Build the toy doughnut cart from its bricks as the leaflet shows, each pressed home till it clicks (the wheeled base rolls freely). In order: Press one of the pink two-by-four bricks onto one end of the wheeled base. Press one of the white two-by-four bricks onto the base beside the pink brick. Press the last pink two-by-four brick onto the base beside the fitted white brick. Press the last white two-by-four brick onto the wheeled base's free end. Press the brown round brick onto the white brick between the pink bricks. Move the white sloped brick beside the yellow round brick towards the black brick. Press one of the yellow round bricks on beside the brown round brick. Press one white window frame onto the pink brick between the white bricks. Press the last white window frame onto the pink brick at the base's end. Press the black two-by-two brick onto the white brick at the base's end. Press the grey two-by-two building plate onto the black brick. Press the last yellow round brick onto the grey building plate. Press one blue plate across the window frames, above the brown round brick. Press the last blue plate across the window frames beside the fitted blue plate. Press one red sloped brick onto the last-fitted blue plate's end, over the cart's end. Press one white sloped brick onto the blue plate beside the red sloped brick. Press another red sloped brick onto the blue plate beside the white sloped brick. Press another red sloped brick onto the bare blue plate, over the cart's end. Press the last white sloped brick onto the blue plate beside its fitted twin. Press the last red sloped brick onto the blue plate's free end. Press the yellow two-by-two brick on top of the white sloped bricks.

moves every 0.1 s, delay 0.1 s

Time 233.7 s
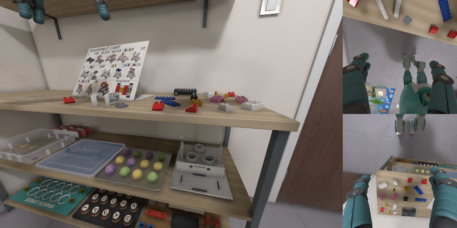C517 R532459295499600500400499503126t500425646i512574647m488574647e603420282 L450468322500600500600500498126t500575645i512426647m488426647e390426280 E502517

hold
R500497500e499502504 L500497500
R500491499e498505510 L500491499e499502505
R500484499501500500500e497502512 L500484499501500500500e499500507
R500478500e495497511 L500477500e500494506
R499473499e494493509 L500471499e502489505
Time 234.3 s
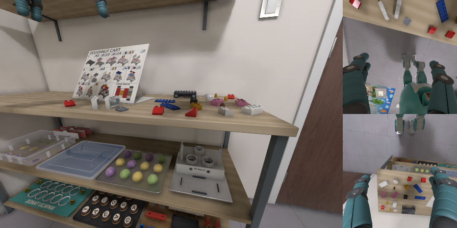C517 R532458294499600501400499503126t500425646i512574647m488574647e602425285 L450467322500600501600500498126t500575645i512426647m488426647e390431281 E502517

R500475499e495490506 L500475499e502487503
R500478500e497487502 L500479500e502484501
R500481499501500500500e498486501 L500480500501500500500e501484500
R500479499e498485500 L500478499e501483499
R500478499e497483499 L500478499e502480498
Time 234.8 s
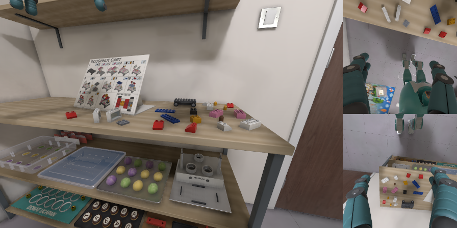C517 R532457292499600502400499503126t500425646i512574647m488574647e600431286 L450466320500600502600500498126t500575645i512426647m488426647e391435280 E502517

R500478500e497483498 L500478500e503480498
R500479501e497484497 L500479501e504481498
R500483501499500500500e497487497 L500483501499500500500e504484499
R500490502e498492496 L500491501e503489498
R499498503499500500500e498500500 L500500502499500500500e503498501
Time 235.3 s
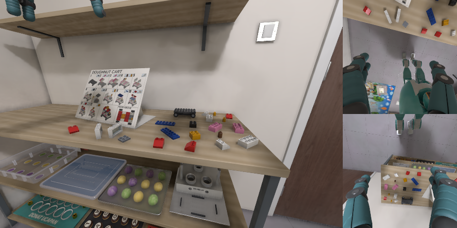C517 R532461290500600502400499503126t500425646i512574647m488574647e598438283 L450470318501600501600500498126t500575645i512426647m488426647e392440277 E502517

R500502502499500500500e499505502 L500504502499500500500e502504503
R500504501
R500497500 L500496500
hold
hold
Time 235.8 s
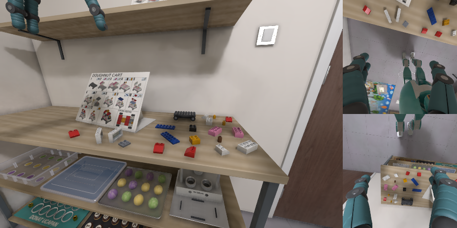C517 R532465291500600500400500503126t500425646i512574647m488574647e598442283 L450474318500600500600500498126t500575645i512426647m488426647e393444278 E502517

B504502504
B514508513
B526514523
B536521533
B544526540
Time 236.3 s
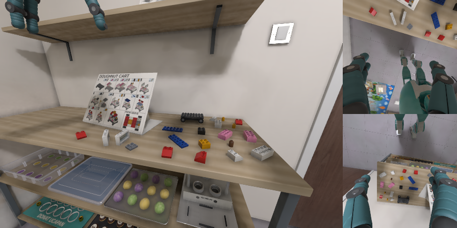C517 R532465291499600501400499503126t500425646i512574647m488574647e599442280 L450474318500600500600500498126t500575645i512426647m488426647e394444277 E502517

B550529545
B553531548
B553532550
B551530548
R499499499 B547527543
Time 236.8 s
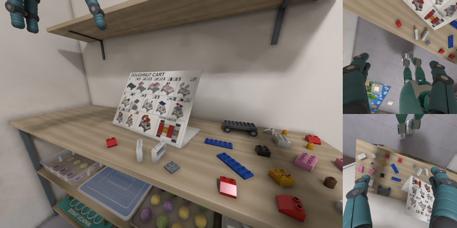C517 R532465291500600500400500503126t500425646i512574647m488574647e601442277 L450474318500600500600500498126t500575645i512426647m488426647e396444276 E502517

B540523537
B530518529
B520511519
B509505508
hold
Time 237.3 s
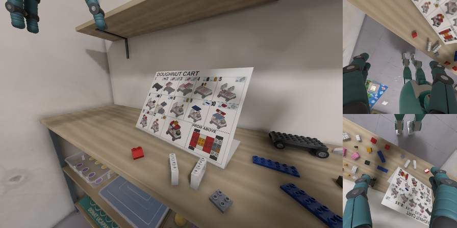C517 R532465291500600500400500503126t500425646i512574647m488574647e599441281 L450474318501600500600499498126t500575645i512426647m488426647e394444277 E502517

hold
hold
hold
hold
hold
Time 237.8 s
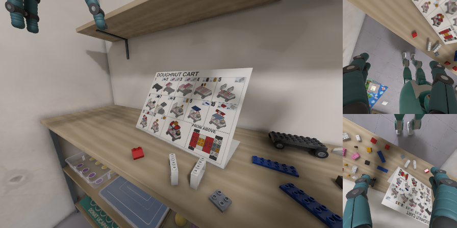C517 R532465291500600501400500503126t500425646i512574647m488574647e598442282 L450474318500600500600500498126t500575645i512426647m488426647e393444277 E502517

hold
hold
hold
hold
E487499
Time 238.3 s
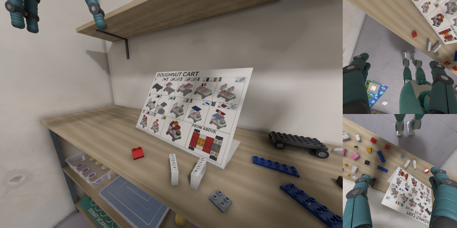C517 R532465291500600501400500503126t500425646i512574647m488574647e598442283 L450474318500600500600500498126t500575645i512426647m488426647e393444277 E502517

E460498
E425497
E394496
E376496
E374496
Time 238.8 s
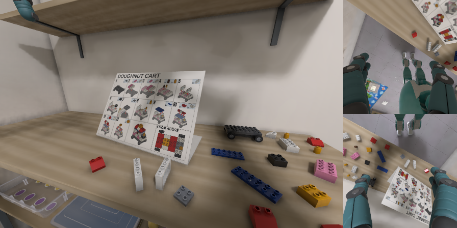C516 R510465297499600500404500471126t500425646i512574647m488574647e575442311 L424474296500600500595500530126t500575645i512426647m488426647e383444240 E483516

E388496
E418497
E453498
hold
hold
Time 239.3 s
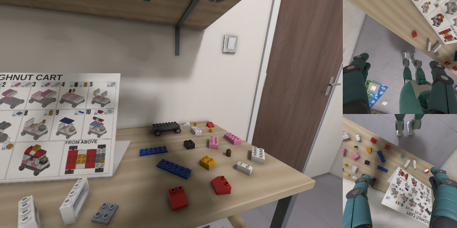C515 R478465293499600500429500429126t500425646i512574647m488574647e528442335 L401475252500600500570500571126t500575645i512426647m488426647e392444183 E455515

hold
hold
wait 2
R507508507500505500500t500506500i500494500m500494500e517497504
R515517515500511500500t500512500i500488500m500488500e535492506
R523525522500518500500t500511500i500489500m500489500e550490506
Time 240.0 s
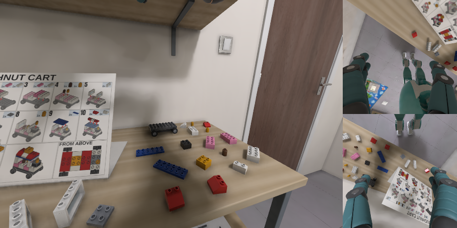C515 R478467294499600500428500430126t500426646i512572647m488572647e530442337 L401475250500600500569499572126t500575645i512426647m488426647e393444181 E454515

R528532528500525500500t500509499i500490499m500490499e557497506
R530534530500530500500t500507500i500489500m500489500e555506505
R529534529500533500500t500506500i500489500m500489500
R527532527500534500500t500506500i500489500m500489500
R526529526500535500500t500507500i500496500m500496500
